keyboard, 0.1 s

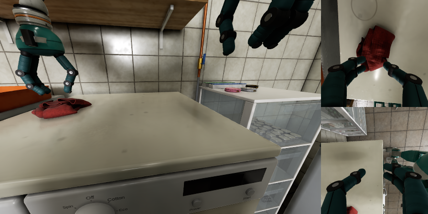R 124 -45 180, 0 100 1, 17 0 -99, 40, tips 0 -29 146, 12 28 146, -12 28 146. L -304 44 311, 1 100 0, 97 -1 26, 39, tips 0 29 146, 12 -28 147, -12 -28 146. Base. Head -10 18. Camera 119, 0 31 95, 100 0 0

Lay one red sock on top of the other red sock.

R> x1 L> w1 q4
